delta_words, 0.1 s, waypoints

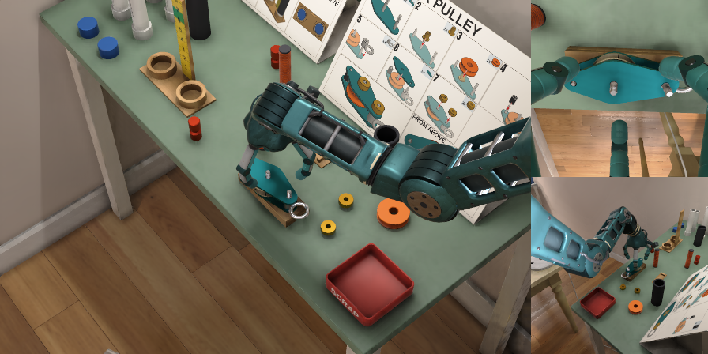R -23 1236 960, 0 100 0, 19 0 -98, 81, tips 0 -49 152, 42 24 153, -42 24 152. Base. Camera 1316, -2 80 60, 100 3 0

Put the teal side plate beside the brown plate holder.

R down 12 tipaway 0 open 1t500500500i500501500m500501500 B500500500
